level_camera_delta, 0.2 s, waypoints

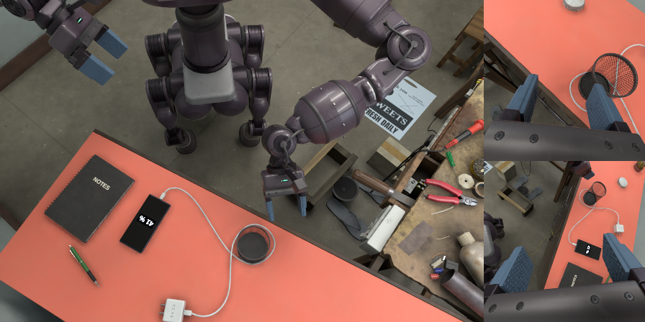R -263 575 444, 66 68 -31, -2 -41 -91, 94. L 104 823 198, 13 58 -81, -99 2 -15, 65. Camera 951, 0 93 37, 100 0 0

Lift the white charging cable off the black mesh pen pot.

R500500500 L500528499499500501460
